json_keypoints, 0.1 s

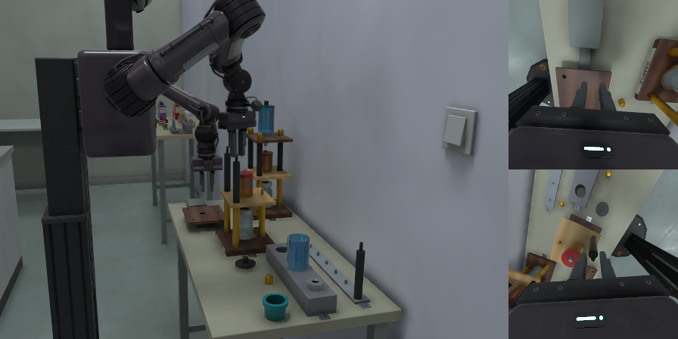R 374 -12 321, 0 -1 -100, -86 -51 0, 24. L 342 347 112, 1 0 -100, 100 1 1, 22. Base. Camera 56 -1367 602, 26 94 -23, 97 -26 1
{"right": {"points": [373.4, -11.4, 440.9, 392.8, -1.0, 320.9, 355.1, -23.1, 320.8]}, "left": {"points": [341.3, 347.8, 232.5, 363.2, 347.4, 112.6, 320.9, 347.2, 112.3]}, "base": [0.0, 0.0, 0.000]}

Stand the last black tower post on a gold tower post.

{"right": {"points": [387.3, -32.9, 464.5, 410.1, -20.5, 344.5, 365.4, -46.7, 344.5]}, "left": {"points": [341.2, 347.6, 232.3, 363.1, 347.3, 112.4, 320.7, 347.0, 112.2]}, "base": [-0.2, -0.1, 0.000]}
